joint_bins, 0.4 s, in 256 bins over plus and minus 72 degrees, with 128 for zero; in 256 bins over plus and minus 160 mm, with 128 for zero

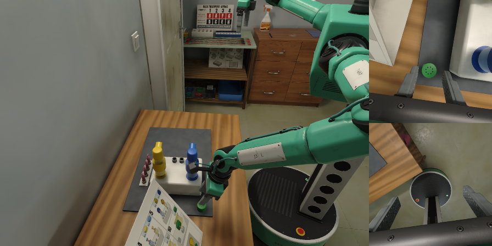R joints 103 29 -75 106 -72 107 -99, 494 -80 476, 0 0 -100, 0 -100 0, 110. L joints 39 103 -82 111 62 -33 52, 365 637 91, 31 14 -94, 40 -92 0, 42. Torso joints 726. Base. Camera 197 1049 764, 39 -68 -62, -88 -48 -2

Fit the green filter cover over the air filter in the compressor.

128 128 128 128 128 128 128 255 125 120 123 121 116 135 139 98 128 128 128 128
